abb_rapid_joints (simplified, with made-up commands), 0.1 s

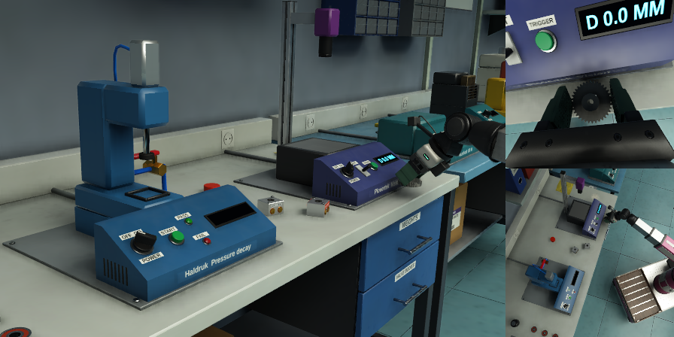R joints 56 99 87 123 14 -58 160, 457 -689 47, 54 -42 -73, -62 -78 0, 55. Camera 860 715 395, 0 -97 -24, -100 0 2
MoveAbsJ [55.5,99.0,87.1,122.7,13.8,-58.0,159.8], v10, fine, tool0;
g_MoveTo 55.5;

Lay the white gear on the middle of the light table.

MoveAbsJ [55.4,102.8,92.6,127.7,13.2,-61.6,161.0], v300, fine, tool0;
g_MoveTo 45.9;
